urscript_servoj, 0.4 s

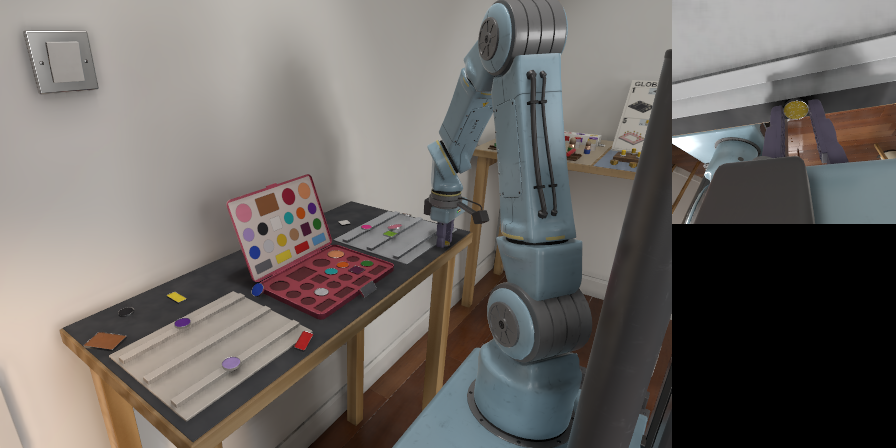R joints 33 13 -9 129 -8 45 -56, 332 -233 15, 0 0 -100, 1 -100 0, 25. Torso joints 321. Camera -72 631 441, 59 -71 -38, -77 -63 -1
servoj([0.5723, 0.2252, -0.1569, 2.2492, -0.1469, 0.7815, -0.9842])
rq_move(166)
set_torso([0.321])

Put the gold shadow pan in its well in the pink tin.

servoj([0.4575, 0.1342, -0.1427, 2.2555, -0.2020, 0.8771, -0.7559])
rq_move(176)
